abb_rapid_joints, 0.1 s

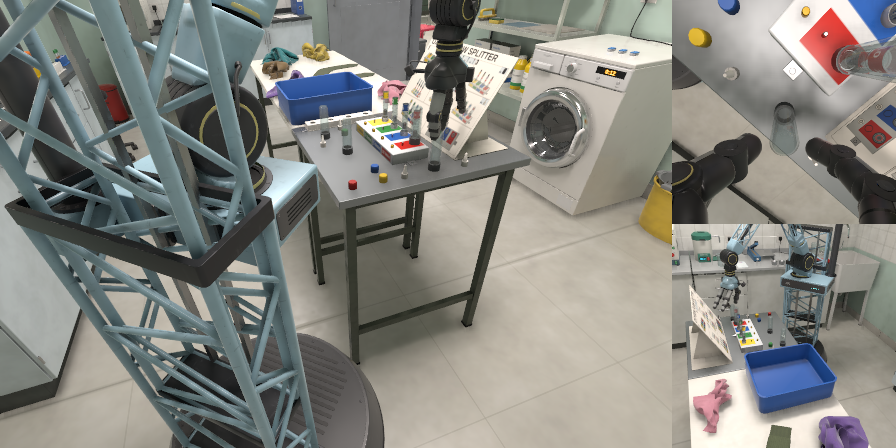R joints 23 27 -4 112 3 40 -24, 595 -266 925, 0 0 -100, 100 -9 0, 42, tips 0 -34 175, 30 125 157, 0 31 178, -30 124 158. Torso joints 463. Base. Camera -334 -398 1290, 72 35 -60, 40 -91 -5
MoveAbsJ [23.1,27.4,-4.2,112.4,3.0,40.5,-23.8], vmax, fine, tool0;
g_MoveTo 41.8;
Set_thumb [0.0,-33.7,175.4];
Set_index [30.3,124.8,157.0];
Set_middle [0.0,31.4,178.0];
Set_ring [-30.3,123.8,157.9];
Set_torso [463.3];
Set_base [0.0,0.0,0.0];

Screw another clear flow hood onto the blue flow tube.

MoveAbsJ [23.1,28.2,-4.1,112.8,3.1,39.2,-23.8], vmax, fine, tool0;
g_MoveTo 28.7;
Set_thumb [0.0,-25.7,175.4];
Set_index [30.3,124.5,156.4];
Set_middle [0.0,23.4,178.0];
Set_ring [-30.3,125.0,157.5];
